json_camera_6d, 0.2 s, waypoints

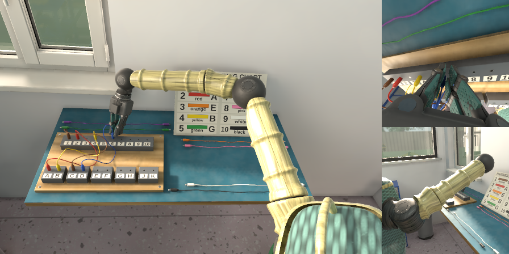R -318 15 1178, -27 89 36, 89 38 -25, 11. Base. Camera 931, 10 -72 -69
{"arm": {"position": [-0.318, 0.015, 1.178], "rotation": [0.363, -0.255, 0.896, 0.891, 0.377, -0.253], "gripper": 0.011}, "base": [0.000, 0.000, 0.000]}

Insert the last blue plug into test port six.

{"arm": {"position": [-0.319, 0.021, 1.183], "rotation": [0.365, -0.261, 0.894, 0.892, 0.374, -0.254], "gripper": 0.000}, "base": [0.000, 0.000, 0.000]}
